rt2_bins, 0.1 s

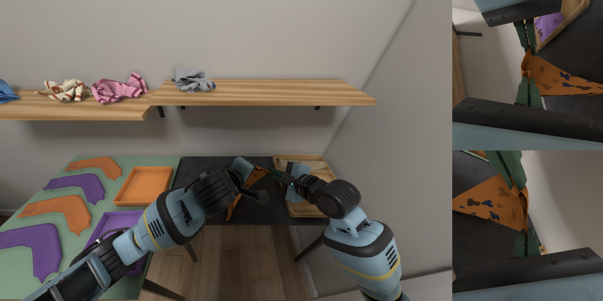R 523 -161 184, 76 45 -47, 59 -18 79, 3. L 503 -78 223, 72 -50 -48, -28 42 -86, 3. Base. Head 0 42. Camera 180 0 597, 74 0 -67, 0 -100 0

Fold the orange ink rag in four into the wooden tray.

0 132 124 138 120 125 127 246 132 124 135 132 129 124 246 128 128 128 128 128
